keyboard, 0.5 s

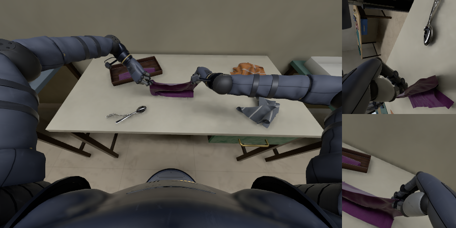R 120 424 480, -30 89 35, 3 -35 93, 0, tips 16 41 125, 23 49 125, 6 47 125, -10 43 56, -22 42 51. L -117 425 482, 61 72 34, -28 -21 94, 0, tips 13 -45 124, 25 -47 125, 7 -54 128, -10 -43 56, -22 -42 51. Base. Head 0 57. Camera 1401, 0 84 54, 100 0 0

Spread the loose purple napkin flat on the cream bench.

R> f38 s46 i3 q2 j2 L> a1 f38 s46 i3 e7 j3
